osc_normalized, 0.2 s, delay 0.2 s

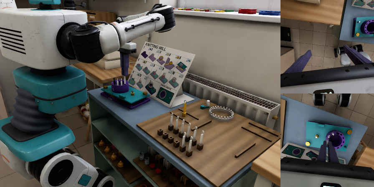R 444 -33 871, 0 0 -100, 10 99 0, 7. L 399 324 1007, 0 0 -100, 0 -100 0, 128. Base. Camera -358 -750 1236, 73 55 -41, 61 -79 1

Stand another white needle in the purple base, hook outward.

[-0.001, 0.001, -0.016, 0.000, 0.000, 0.000, 0.99, 0.000, 0.000, 0.000, 0.000, 0.000, 0.000, -1.00, 0.000, 0.000, 0.000]
